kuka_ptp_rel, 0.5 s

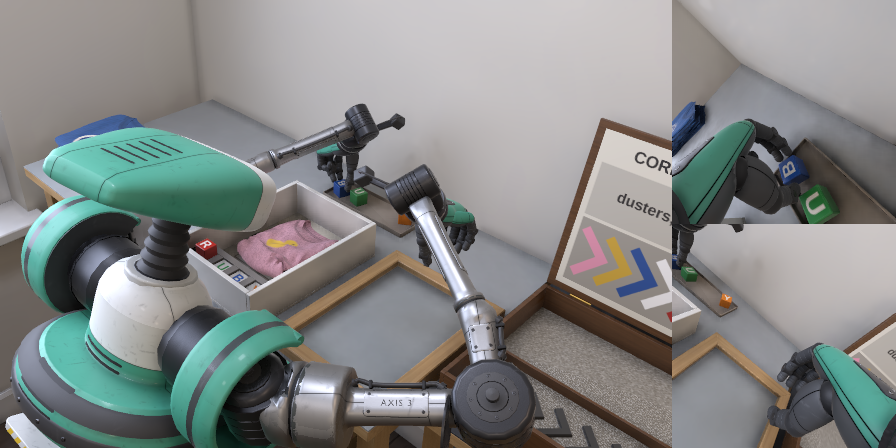R joints 124 61 -74 121 -104 85 -127, 544 -172 164, 9 1 -100, 99 12 9, 34, tips 15 22 125, 21 71 125, 4 71 125, -13 71 121, -28 74 109. L joints 105 12 -60 41 25 -105 87, 751 244 41, 1 0 -100, -29 -96 0, 36, tips 15 -21 124, 23 -73 126, 6 -72 126, -10 -40 66, -21 -39 60. Torso joints 91. Base. Camera -279 -724 873, 60 57 -56, 70 -72 2

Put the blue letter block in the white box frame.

R: GRIP(33.4)
L: PTP_REL {A1 -0.45, A2 0.04, A3 0.01, A4 0.07, A5 -0.13, A6 0.31, A7 0.23}
L: GRIP(35.7)
